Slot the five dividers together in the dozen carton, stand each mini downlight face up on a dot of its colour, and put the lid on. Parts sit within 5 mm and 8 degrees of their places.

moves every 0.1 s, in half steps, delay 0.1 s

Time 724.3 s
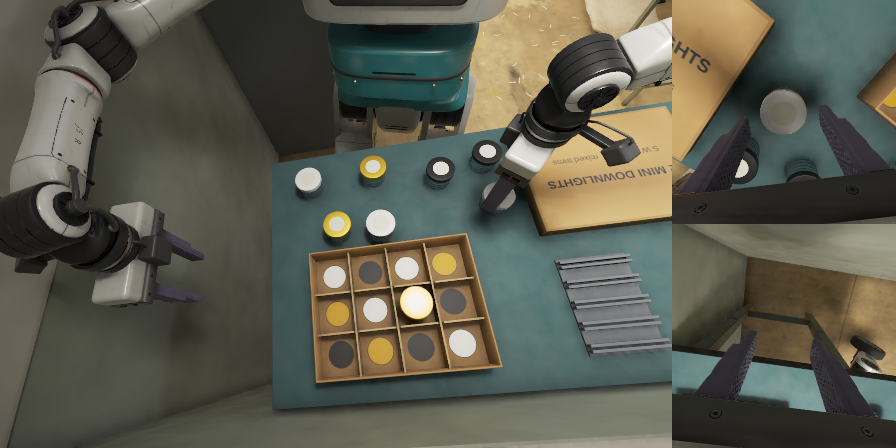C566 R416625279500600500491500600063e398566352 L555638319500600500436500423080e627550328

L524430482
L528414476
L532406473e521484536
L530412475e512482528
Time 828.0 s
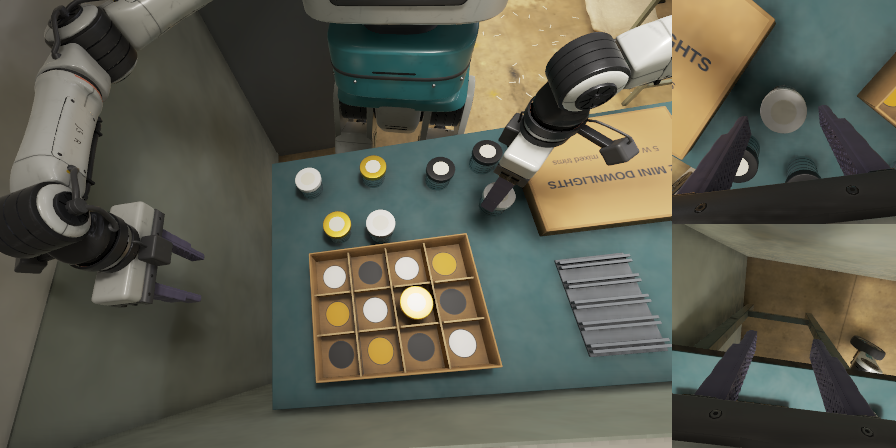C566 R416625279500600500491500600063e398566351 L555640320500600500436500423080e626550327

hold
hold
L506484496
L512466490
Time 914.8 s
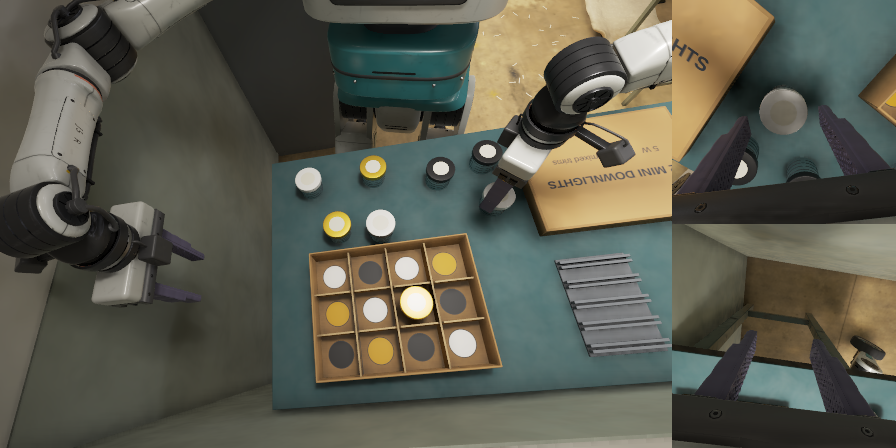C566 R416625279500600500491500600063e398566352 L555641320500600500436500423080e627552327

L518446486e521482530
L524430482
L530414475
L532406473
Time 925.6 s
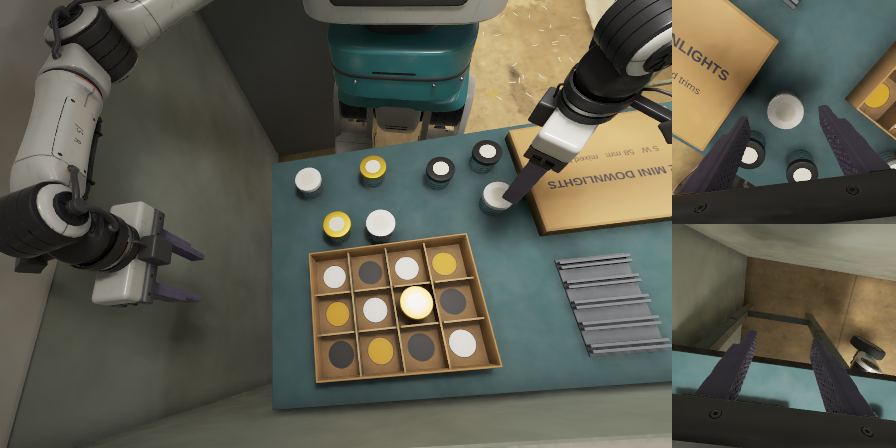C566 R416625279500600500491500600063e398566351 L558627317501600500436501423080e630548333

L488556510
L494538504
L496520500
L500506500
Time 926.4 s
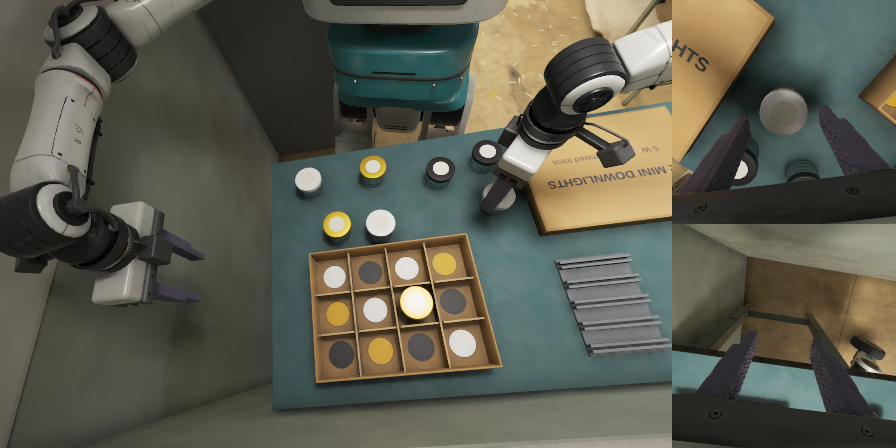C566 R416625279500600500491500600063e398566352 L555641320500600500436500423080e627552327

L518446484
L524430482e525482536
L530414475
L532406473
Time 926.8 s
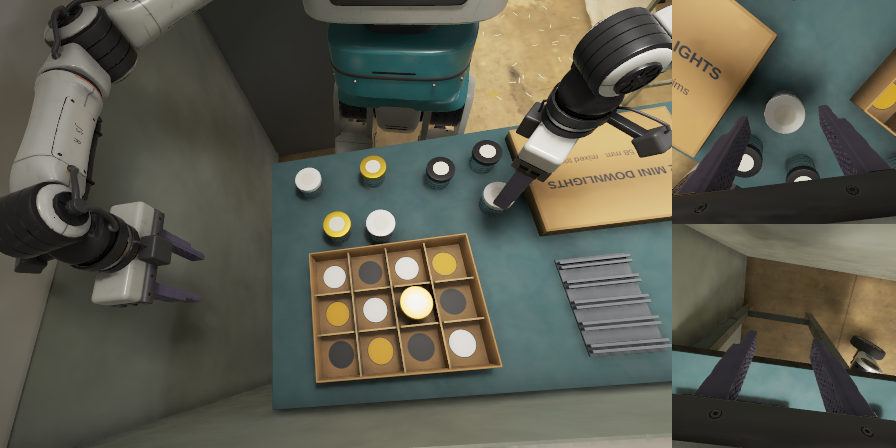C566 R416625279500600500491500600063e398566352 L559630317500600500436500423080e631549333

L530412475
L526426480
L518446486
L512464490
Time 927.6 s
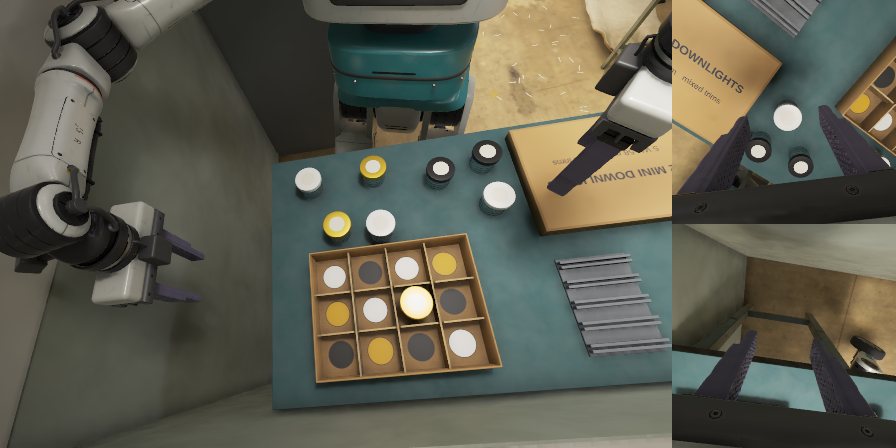C566 R416625279500600500491500600063e398566352 L566606310500600500436500423080e635547340

L494516504
L486532510e496496496
L478552518
L470570525
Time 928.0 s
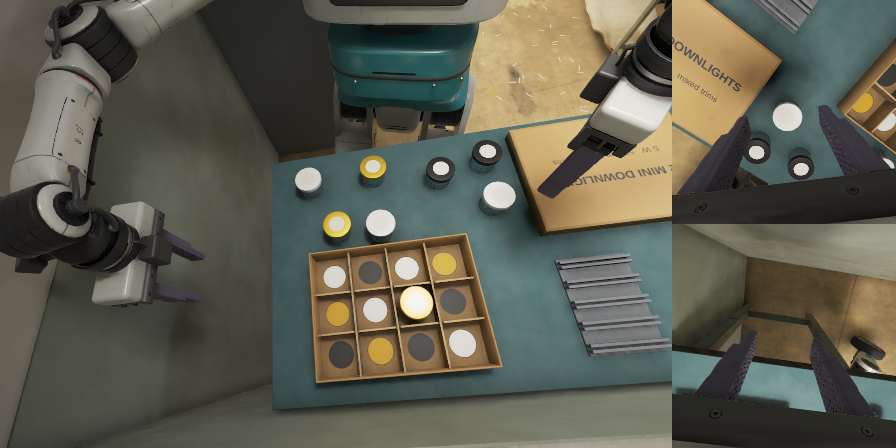C566 R416625279500600500491500600063e398566352 L564611312500600500436500423080e634546339

L466586529
L465592531
L470584525e473504464
L478574518e475508468
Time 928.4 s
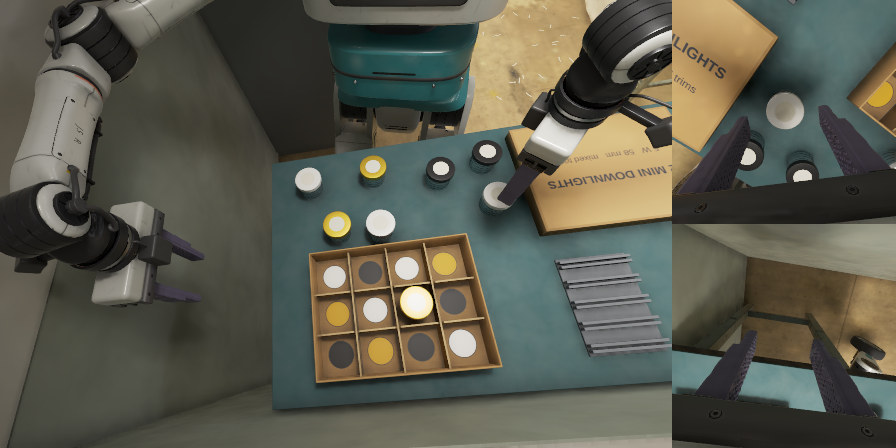C566 R416625279500600500491500600063e398566351 L557630318501600500436501423080e630548333

L488556510
L494538504
L498520502
hold
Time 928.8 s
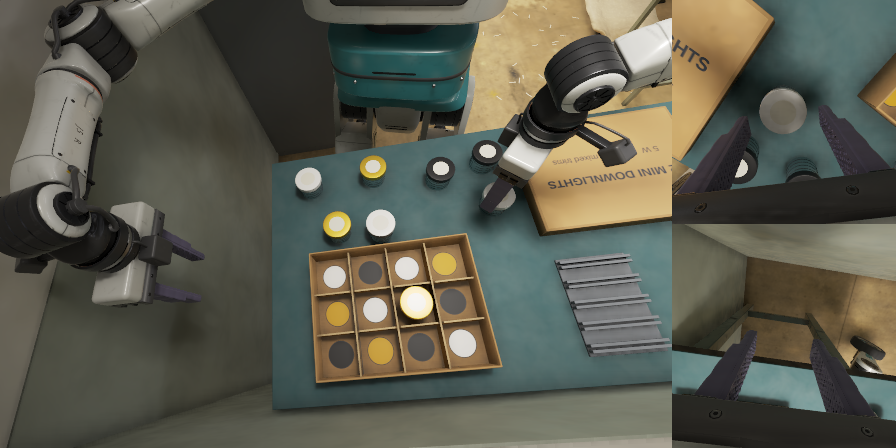C566 R416625279500600500491500600063e398566351 L555641320500600500436500423080e626550327

hold
hold
hold
L506484494
L512466490
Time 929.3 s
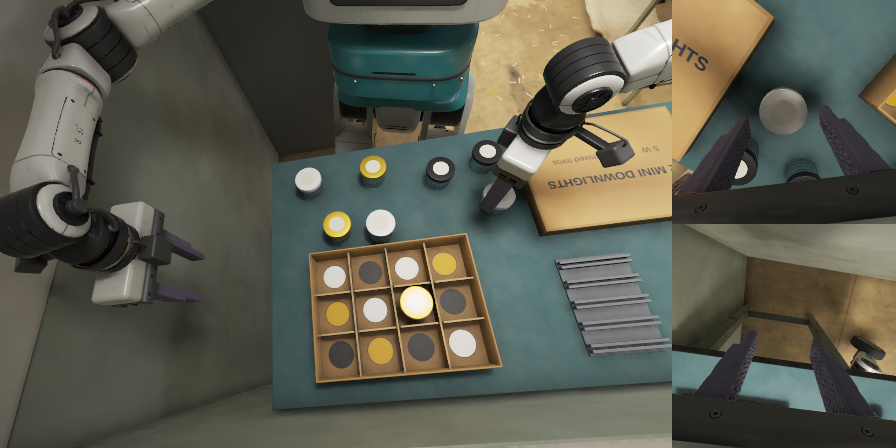C566 R416625279500600500491500600063e398566352 L555641320500600500436500423080e626551327

L518448486
L522430482
L528414476e523482538
L532406473
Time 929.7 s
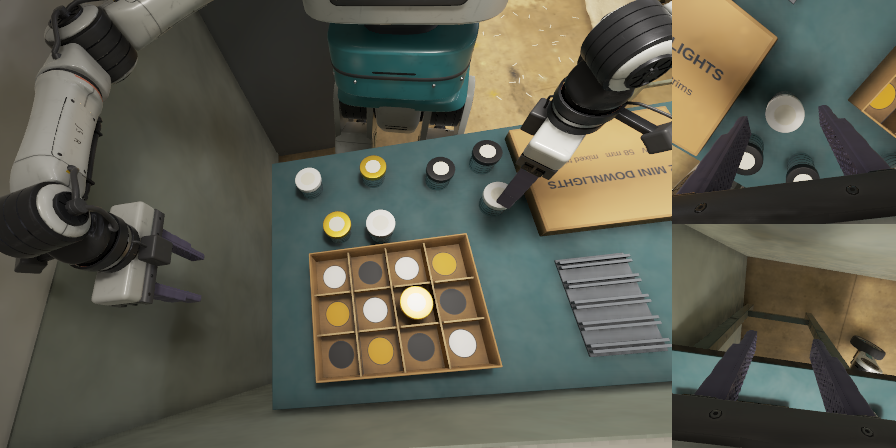C566 R416625279500600500491500600063e398566352 L559627316500600500436500423080e631549333

L530412475
L526424480
L520444484
L512464488
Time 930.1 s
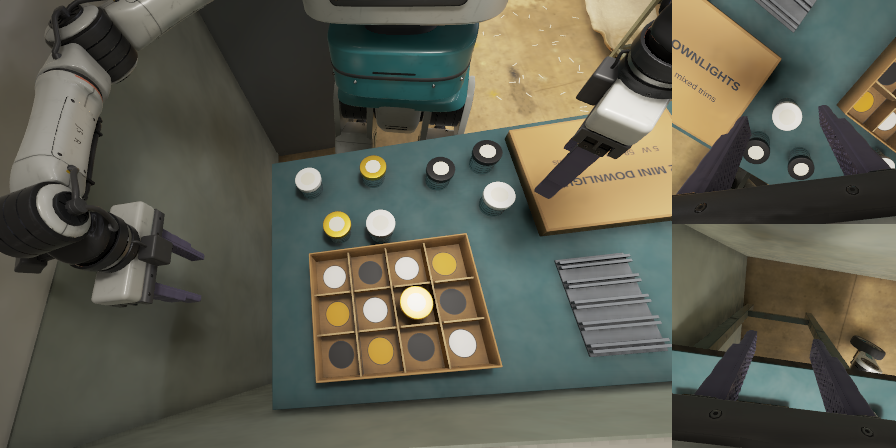C566 R416625279500600500491500600063e398566352 L565609311499600500436499423080e635547340

L506484494
L502494498
hold
hold
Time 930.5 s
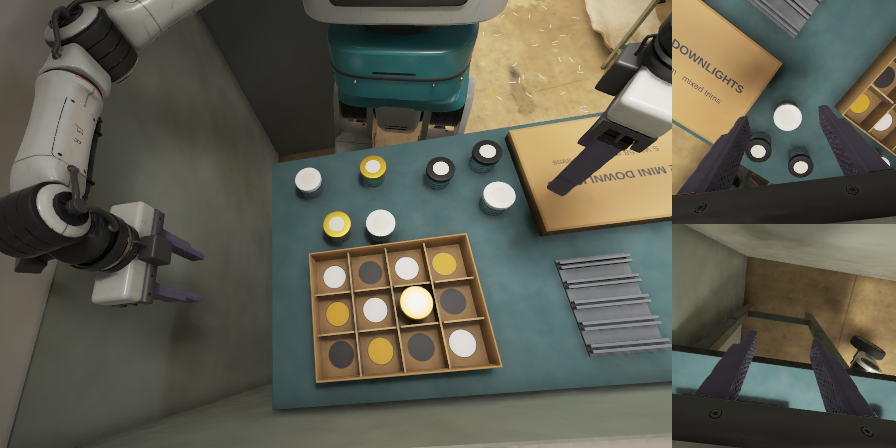C566 R416625279500600500491500600063e398566351 L566606310500600500436500423080e635546340

L494516506
L486534512
L478554518e492498488
L470570523
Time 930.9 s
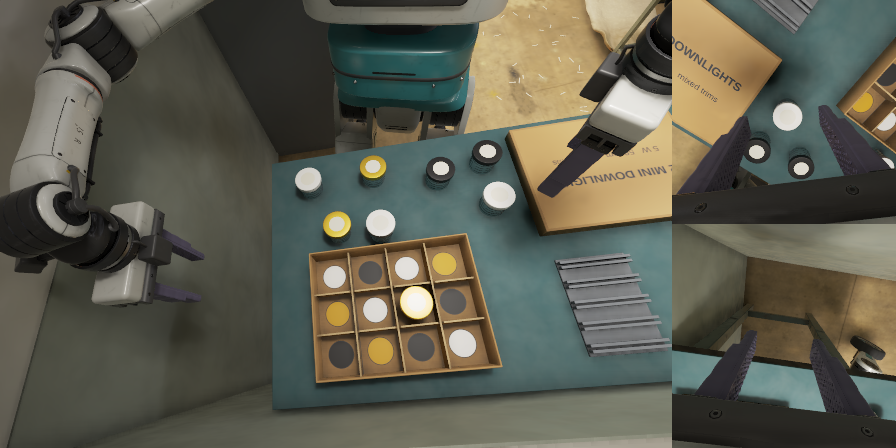C566 R416625279500600500491500600063e398566351 L564611312500600500436500423080e634547339

L466584527
L465592531
L472586526
L480574518e477510470
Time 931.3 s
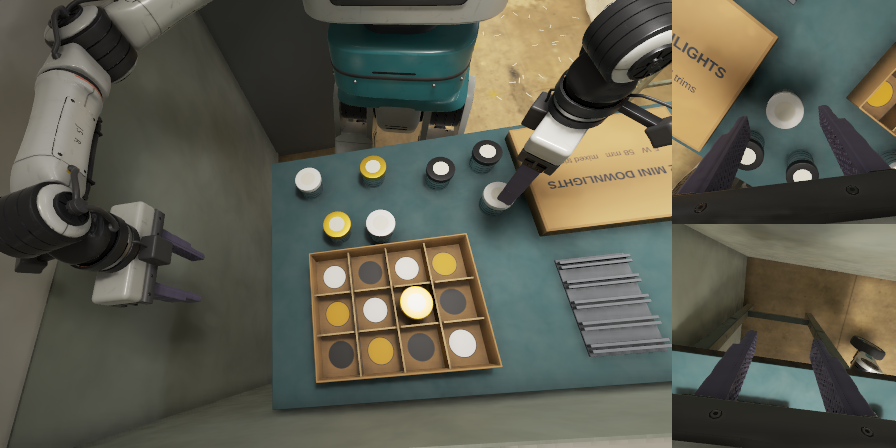C566 R416625279500600500491500600063e398566351 L557629318501600500436501423080e630548333

L488556510
L494538504
L498520500
hold
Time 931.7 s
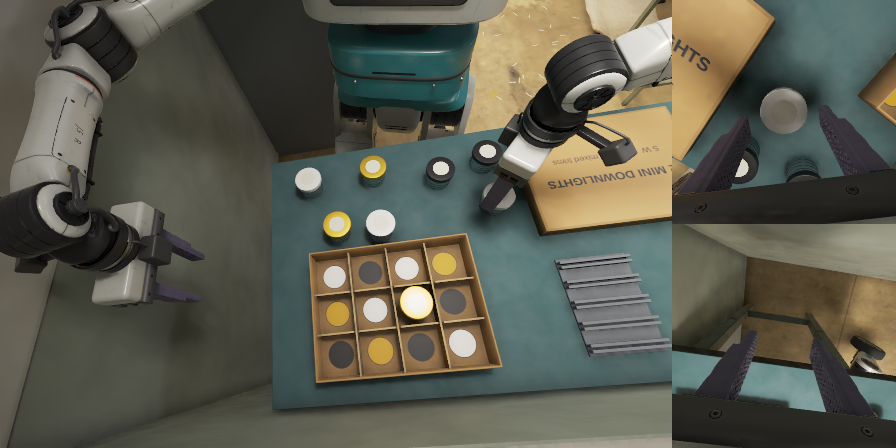C566 R416625279500600500491500600063e398566351 L555641320500600500436500423080e626550327

L500500500
hold
L500498500
L506484496
L512468492
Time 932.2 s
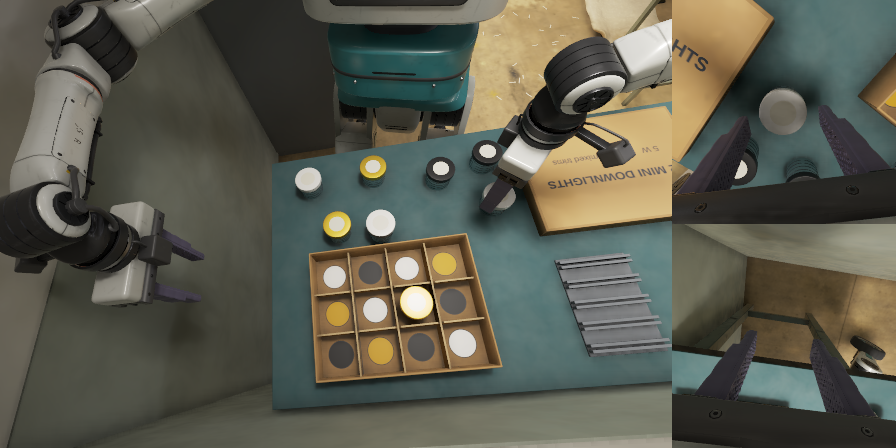C566 R416625279500600500491500600063e398566352 L555640320500600500436500423080e626550327

L516448486
L522430480
L530414475
L532406473e521484536
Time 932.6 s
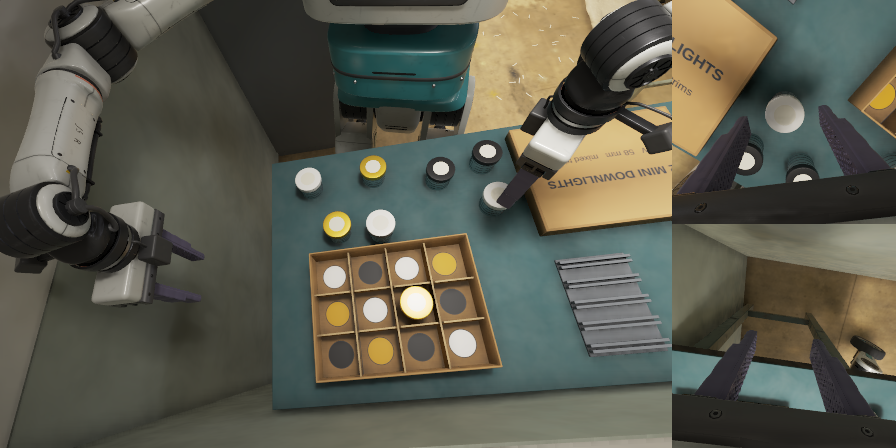C566 R416625279500600500491500600063e398566351 L559627316500600500436500423080e631549333

L530412475e512482528
L526424480
L520444484
L512464490
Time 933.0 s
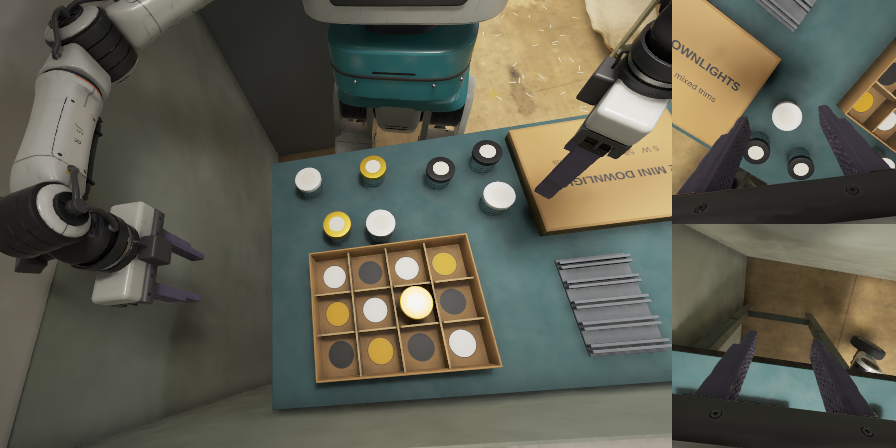C566 R416625279500600500491500600063e398566352 L565609311499600500436499423080e635547340

L506482494
L502496498
hold
hold
L494516506
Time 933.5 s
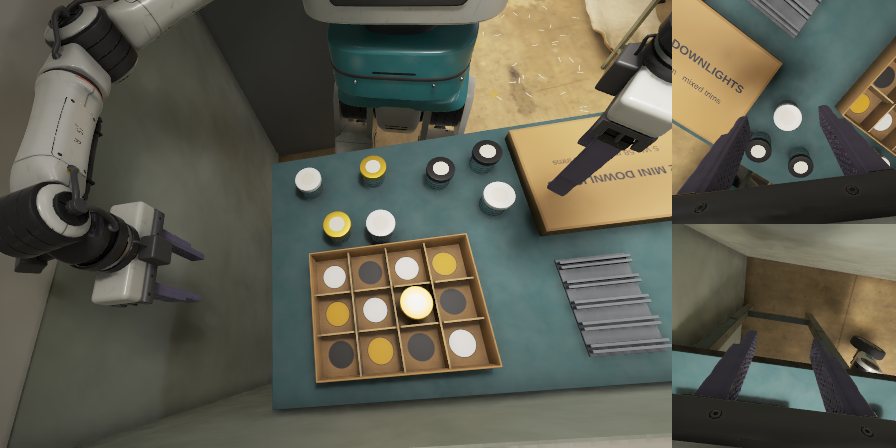C566 R416625279500600500491500600063e398566351 L566606310500600500436500423080e635546340

L486532512
L478552518
L470570523
L466586527e477500470
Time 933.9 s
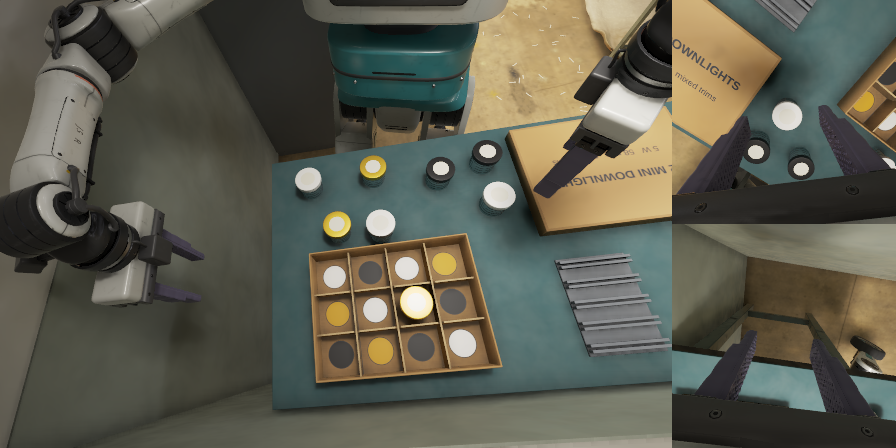C566 R416625279500600500491500600063e398566351 L564612313500600500436500423080e634547339

L465592531
L470586525
L478574518
L488556510
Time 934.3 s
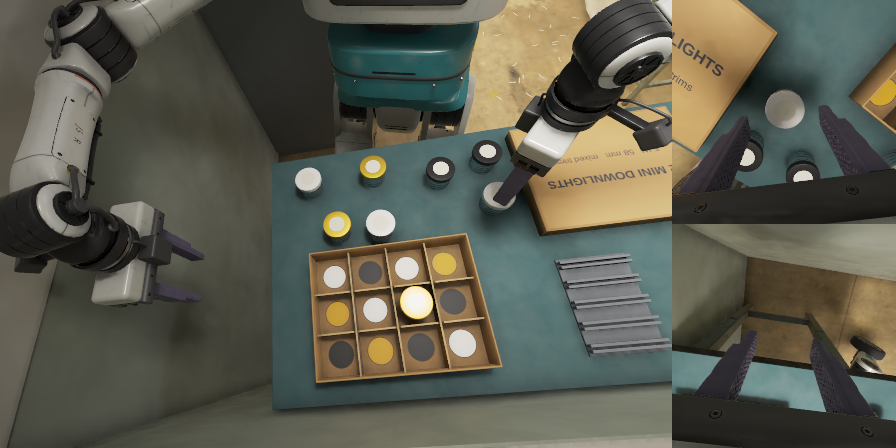C566 R416625279500600500491500600063e398566351 L556632318501600500436500423080e628548331

L494538504
L498520502
hold
hold
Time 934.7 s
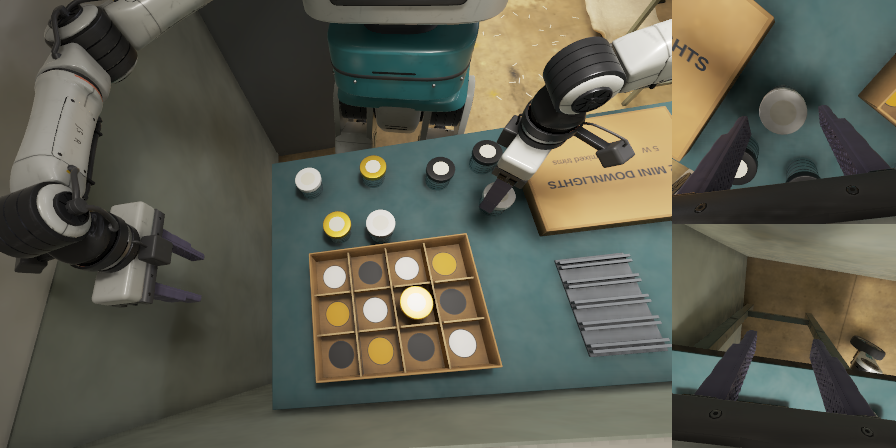C566 R416625279500600500491500600063e398566351 L555641320500600500436500423080e626551327

hold
hold
L506484494
L512466490
L518448486
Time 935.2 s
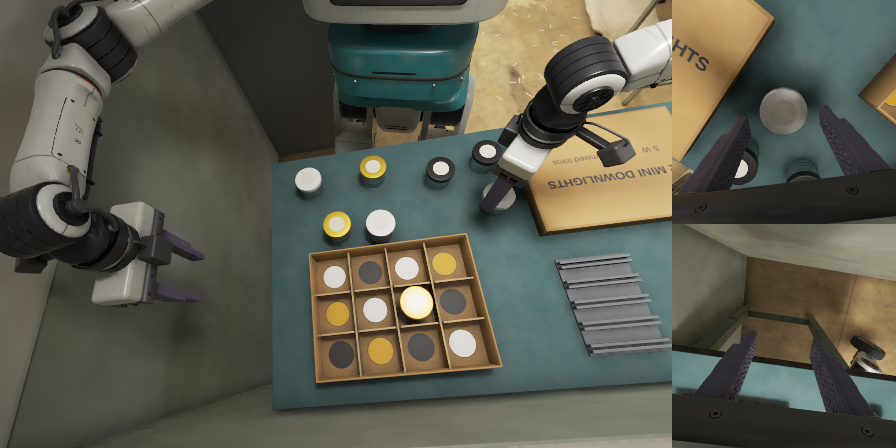C566 R416625279500600500491500600063e398566352 L555640319500600500436500423080e627550328

L524430482
L528414476
L532406473
L530412475500498498500
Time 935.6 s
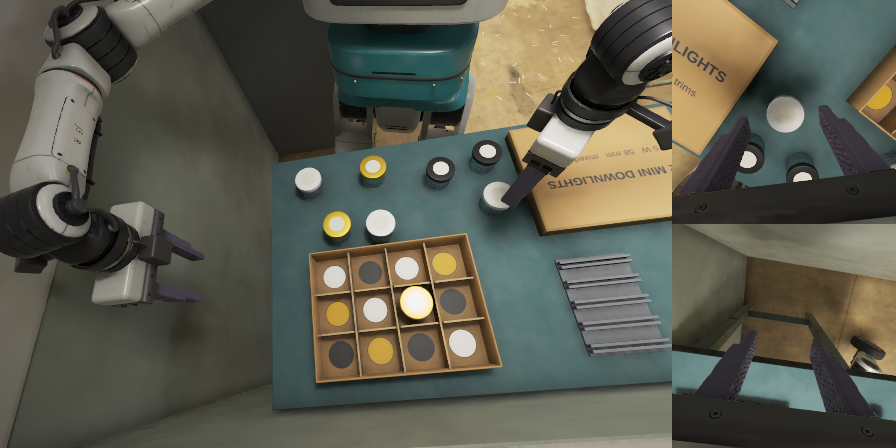C566 R416625279500600500491500600063e398566352 L560625315500600500436500423080e632549335

L526424480
L518444484
L512464490
L506482494
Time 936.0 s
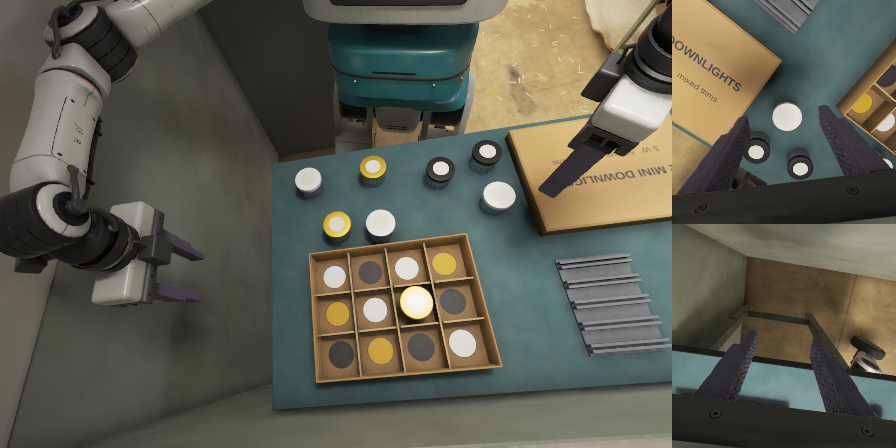C566 R416625279500600500491500600063e398566352 L565608311500600500437500423080e635547340

hold
hold
hold
L494516506e498496500
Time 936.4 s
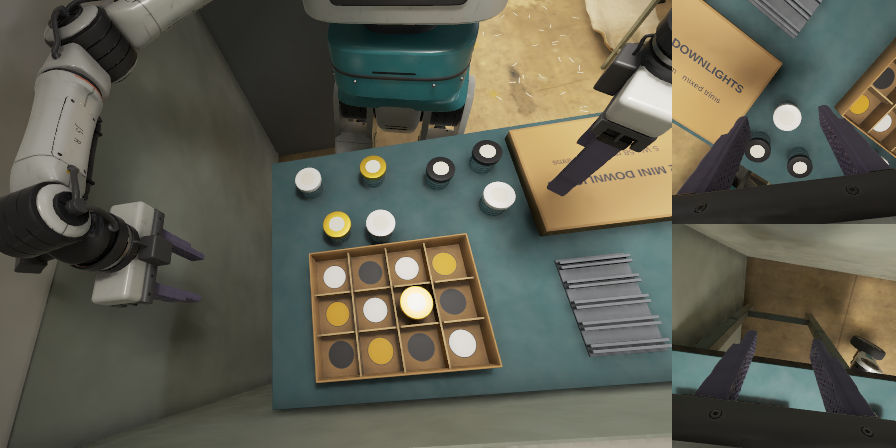C566 R416625279500600500491500600063e398566352 L566606310500600500437500423080e635547340

L488534512e496498496
L478554518e494504488
L470570525e490506480
L466584529e484506472
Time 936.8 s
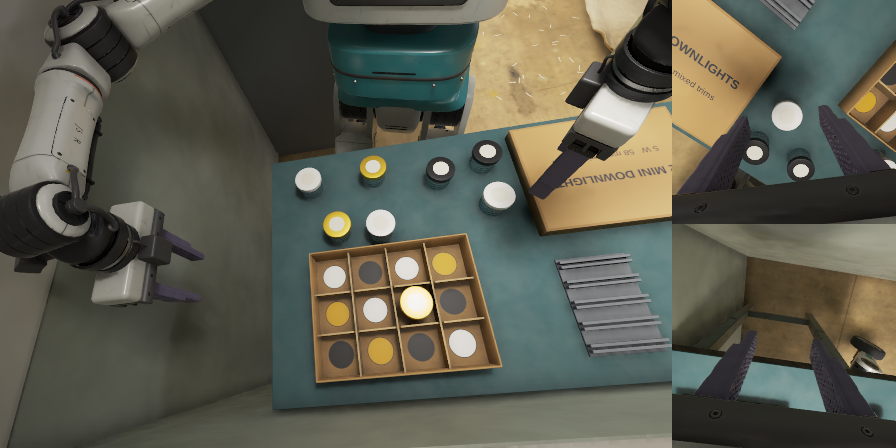C566 R416625279500600500491500600063e398566351 L563615313501600500437500423080e634547338

L464592529
L470586525
L480574518500502502500
L488556510
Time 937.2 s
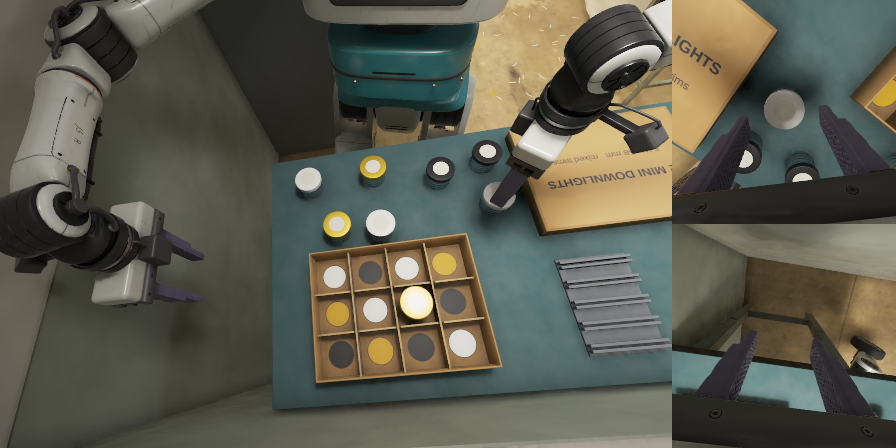C566 R416625279500600500491500600063e398566351 L556634319501600500437501423080e628549330

L494538504
L498520502
hold
L500500500
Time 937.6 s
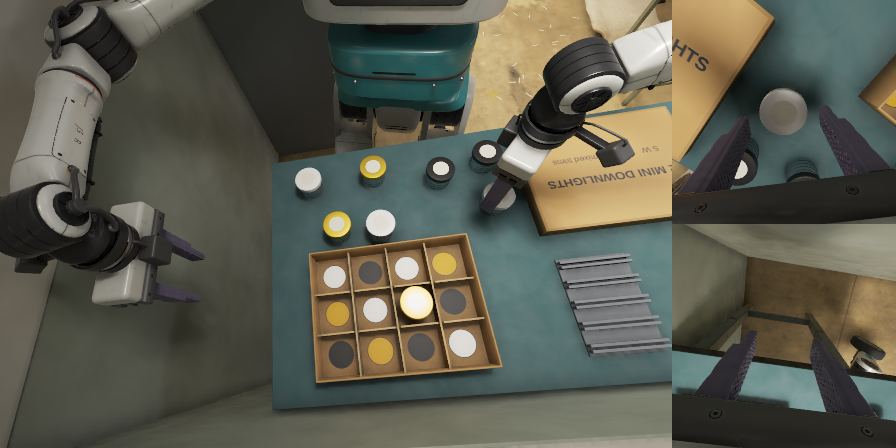C566 R416625279500600500491500600063e398566351 L555641320500600500436500423080e626552327

hold
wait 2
L506484496
L512466490
L518446486e518484528
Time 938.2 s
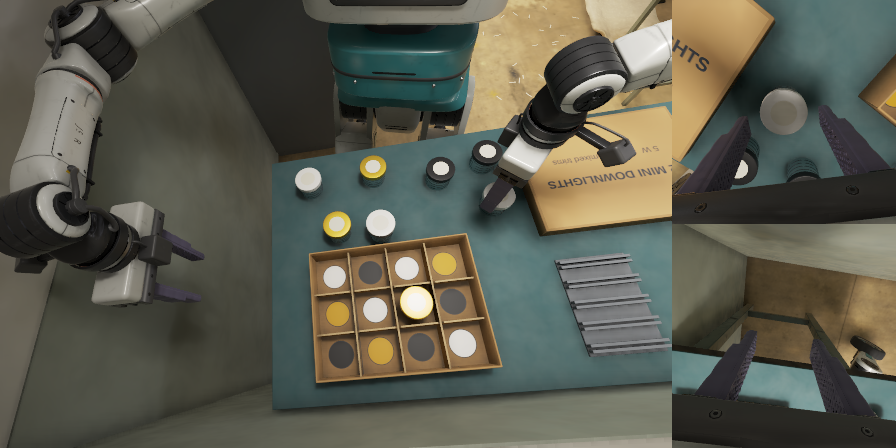C566 R416625279500600500491500600063e398566352 L555640320500600500436500423080e627552328

L524430482e521480534
L528414476
L532406473
L530412475
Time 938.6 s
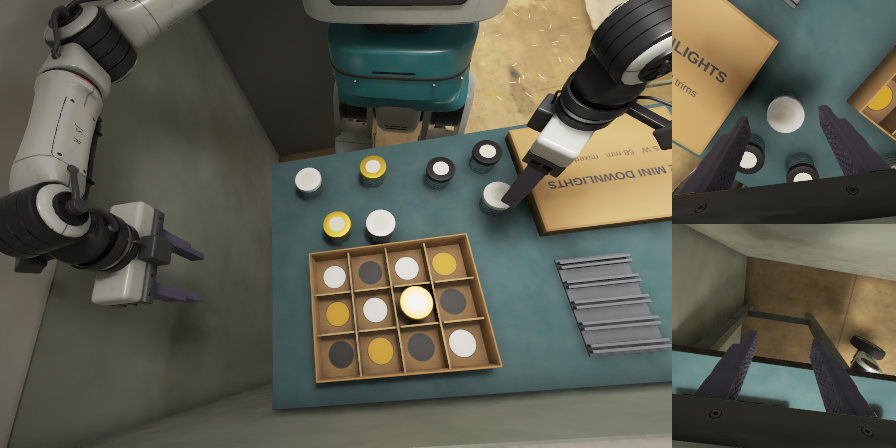C566 R416625279500600500491500600063e398566352 L560625315500600500436500423080e632549335

L524426480
L518446484
L512464490
L508482496
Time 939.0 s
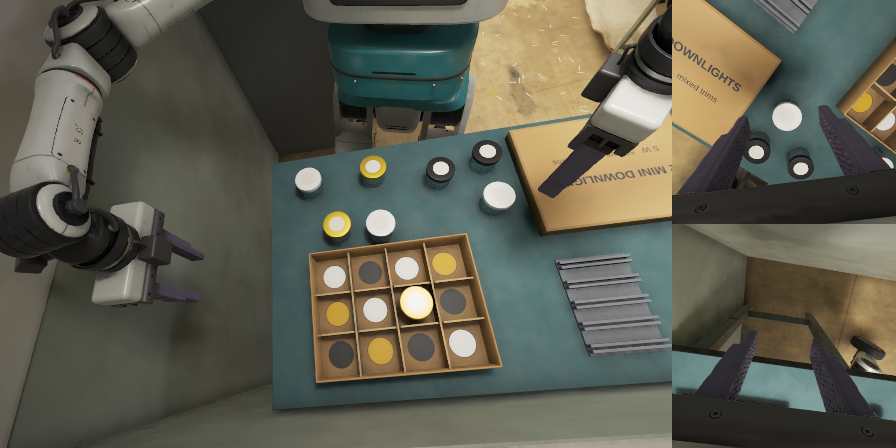C566 R416625279500600500491500600063e398566352 L566608311500600500436500423080e635547340

L502494498
hold
hold
L494516504
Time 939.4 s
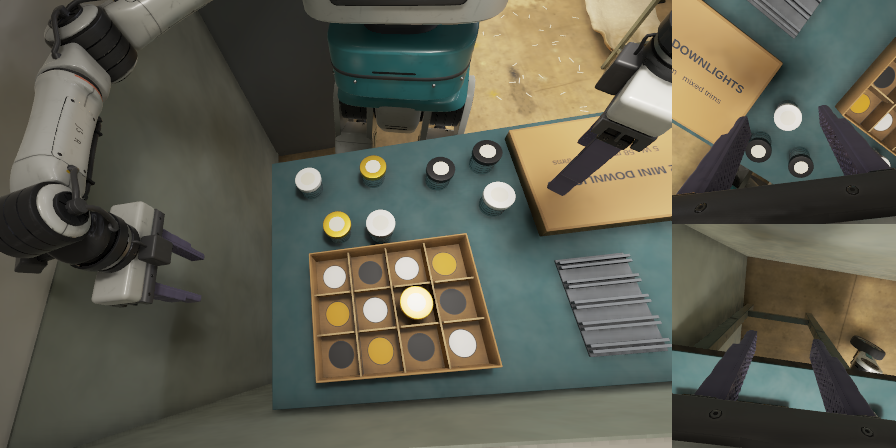C566 R416625279500600500491500600063e398566352 L566606310500600500436500423080e635547340

L486534510e496498494
L478554518e490498488
L470570525e488502480
L466584529
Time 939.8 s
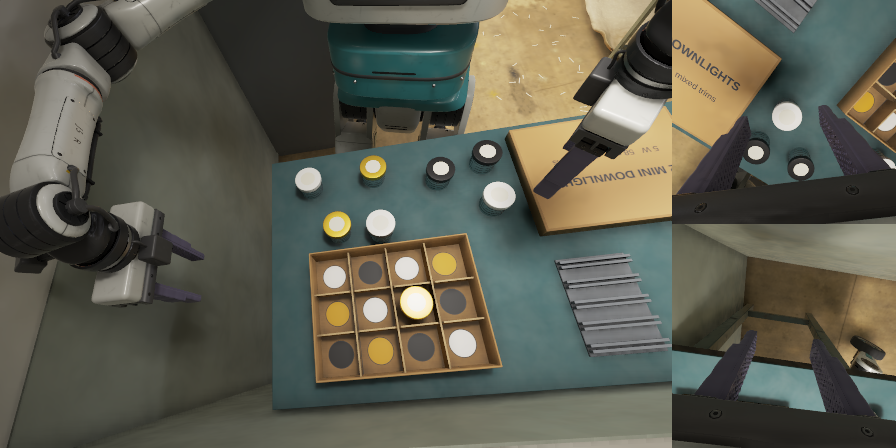C566 R416625279500600500491500600063e398566352 L564613312501600500436500423080e634546338

L464592529
L470586525
L478574518
L488556510e486508480
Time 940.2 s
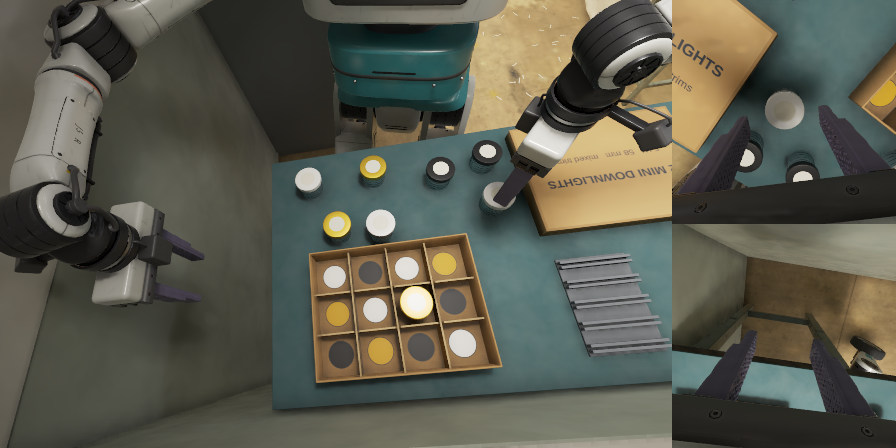C566 R416625279500600500491500600063e398566352 L556632318501600500436501423080e629549330

L494538504
L498518502
L500506500
hold
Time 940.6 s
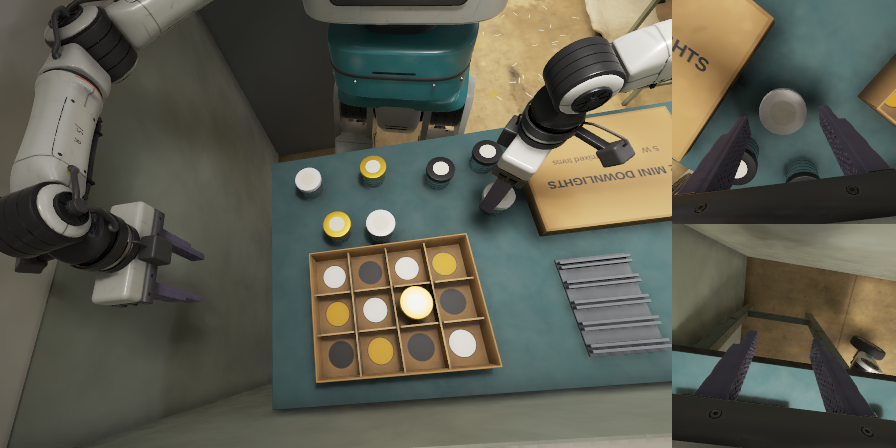C566 R416625279500600500491500600063e398566352 L555641320500600500436500423080e626550327

hold
L504484496
L510466492
L518446486
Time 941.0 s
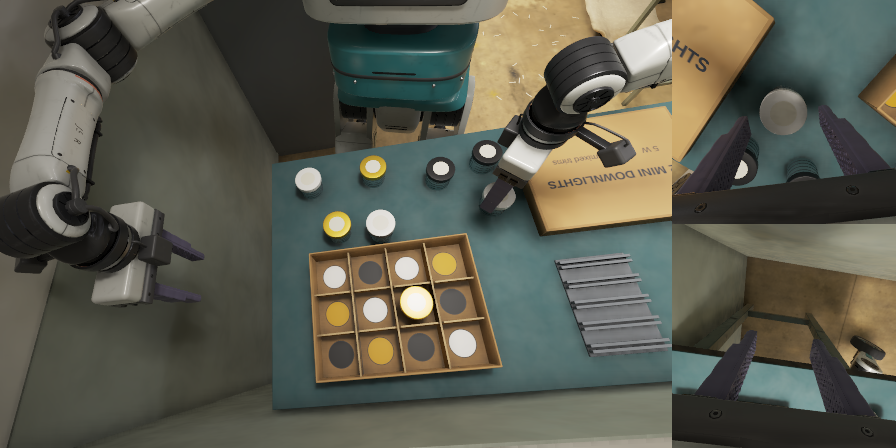C566 R416625279500600500491500600063e398566352 L555640319500600500436500423080e627550328

L524430480
L530414475
L532406473
L530412475e514484528
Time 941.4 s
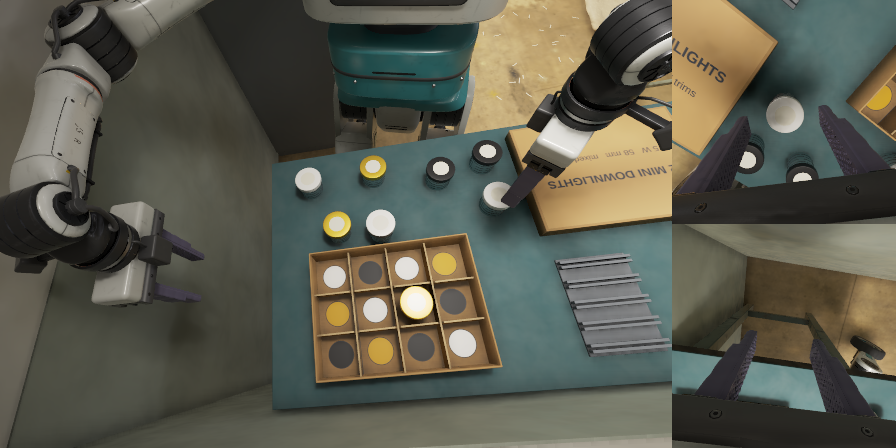C566 R416625279500600500491500600063e398566352 L560625315500600500436500423080e632549335

L526426480e506482520
L518446484
L512464490
L506482494
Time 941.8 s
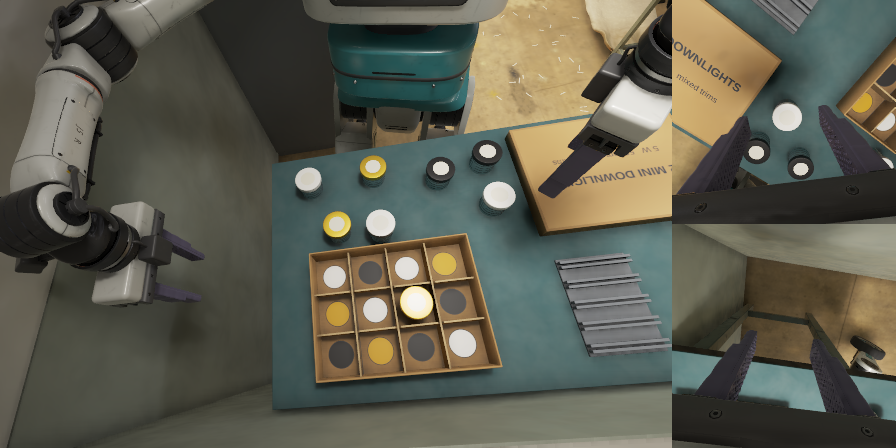C566 R416625279500600500491500600063e398566352 L566608311500600500436500423080e635546340

L502494498
L500500500
hold
L498504502
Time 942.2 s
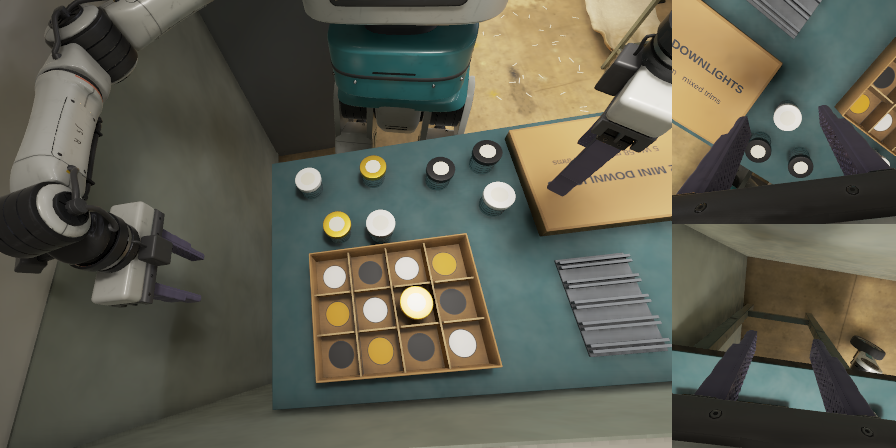C566 R416625279500600500491500600063e398566351 L566606310500600500436500423080e635546340

L494516506
L488532510
L478552516
L470570525
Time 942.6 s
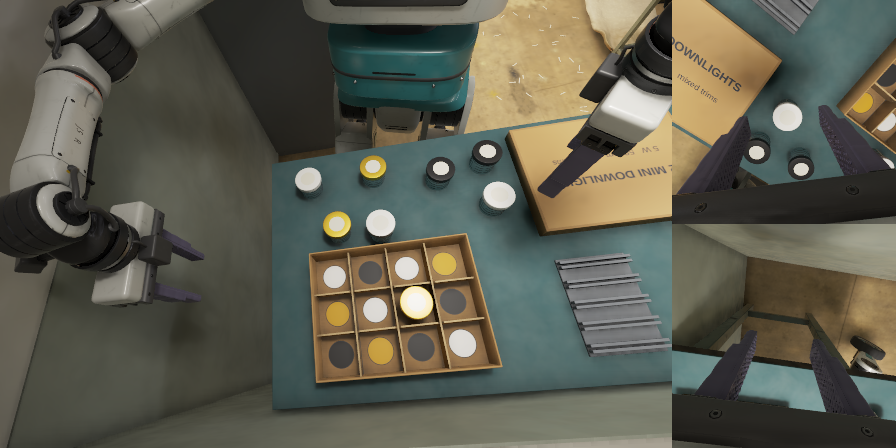C566 R416625279500600500491500600063e398566351 L564611312500600500436500423080e634546339

L466584529e482502472
L465592531
L470586525
L480574518
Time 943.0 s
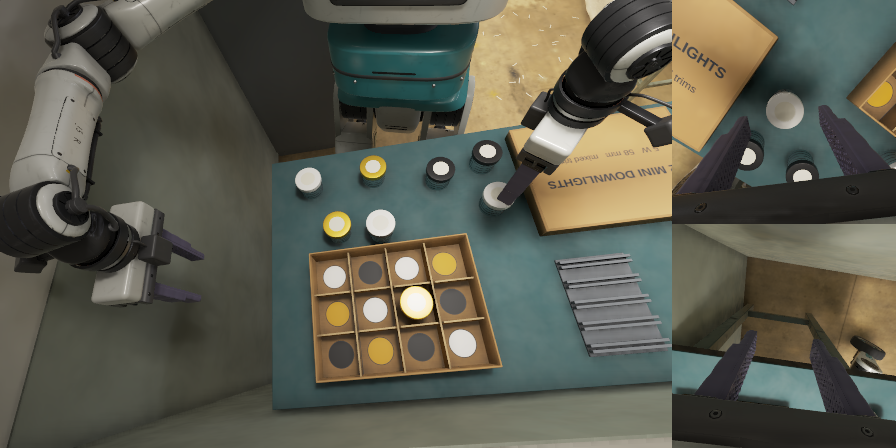C566 R416625279500600500491500600063e398566351 L557630318501600500436501423080e630547333

L488556510
L494538504
L498520500
L500506500
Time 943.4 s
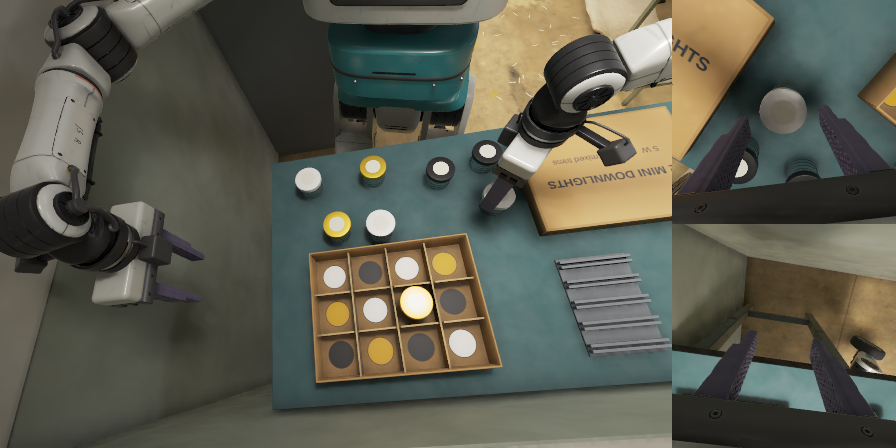C566 R416625279500600500491500600063e398566351 L555641320500600500436500423080e626551327

hold
hold
L504484496
L510466490
L518446486e523484530
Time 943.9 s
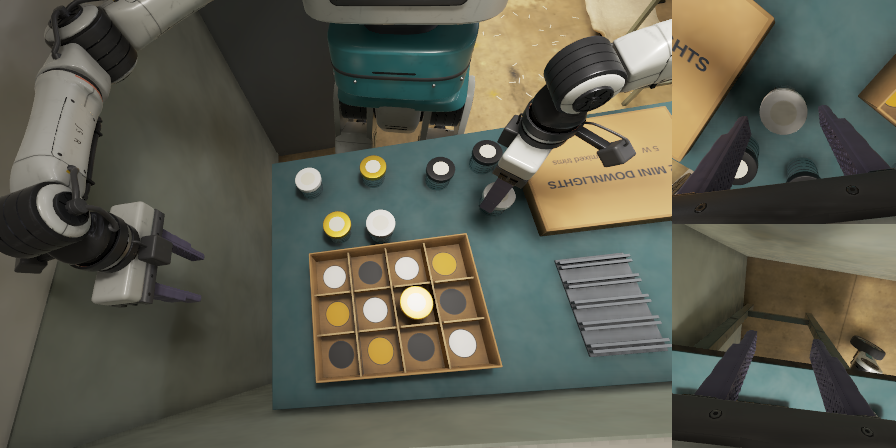C566 R416625279500600500491500600063e398566352 L555640320500600500436500423080e627551328

L524430482e525482536
L530414475e527486540
L532408473e523490536
L530412475e516490528
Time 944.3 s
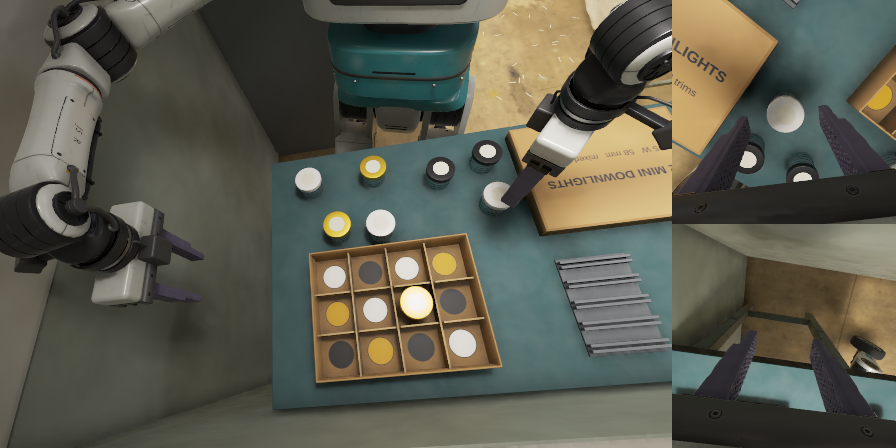C566 R416625279500600500491500600063e398566352 L560625315500600500436500423080e632548335

L526424480e508488518
L518444484
L512464490
L506482494
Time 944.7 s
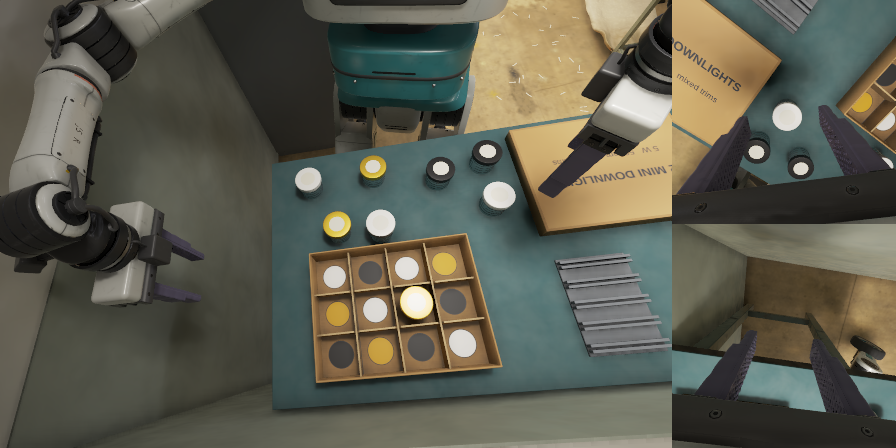C566 R416625279500600500491500600063e398566352 L566608311500600500436500423080e635546340

hold
hold
hold
L494516506
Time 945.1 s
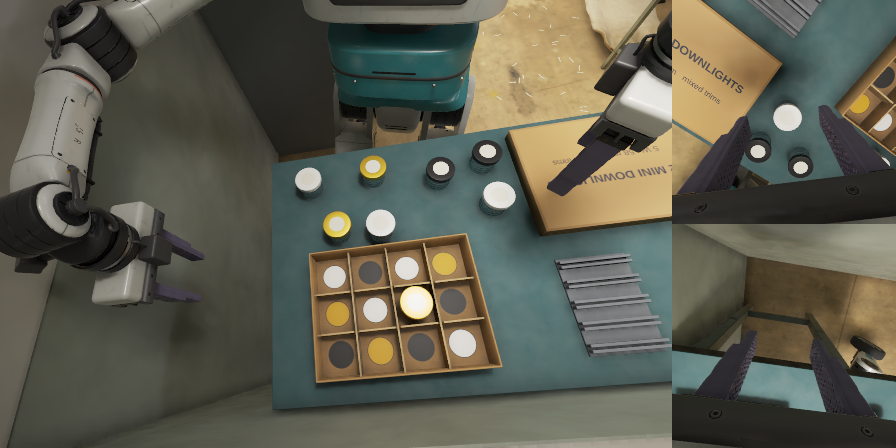C566 R416625279500600500491500600063e398566352 L566606310500600500436500423080e635546340

L486534512
L478554518
L470570525
L466584529e482504472
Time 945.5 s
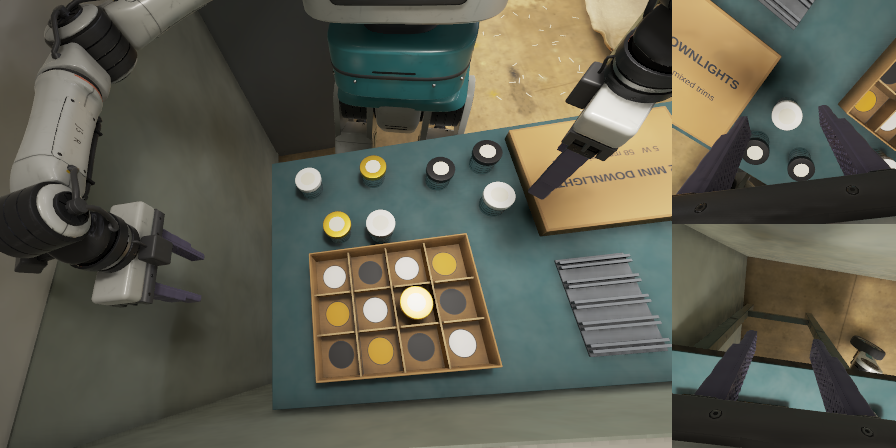C566 R416625279500600500491500600063e398566352 L563615313500600500436500423080e634547338

L466592529e473506464
L472586524e473510464
L478574518e477512468
L486556510
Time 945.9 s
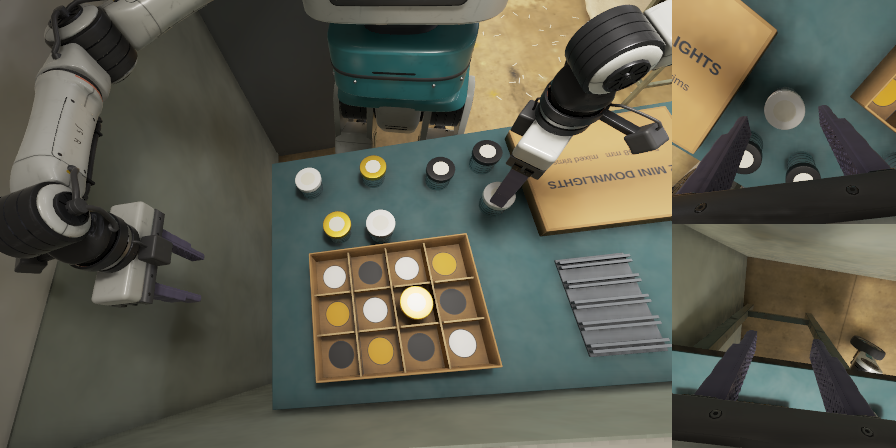C566 R416625279500600500491500600063e398566352 L556634319501600500436501423080e628548331

L494538504
L500520500
L500506500
hold
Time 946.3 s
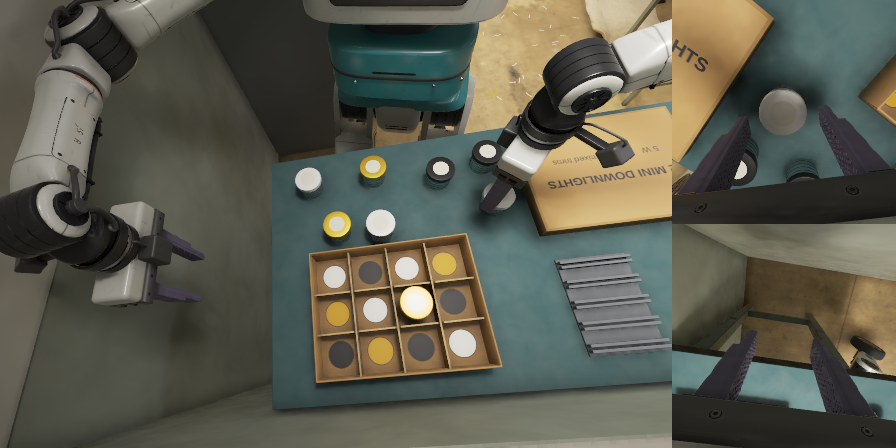C566 R416625279500600500491500600063e398566351 L555641320500600500436500423080e626550327

hold
L506484496
L512466490
L518446484
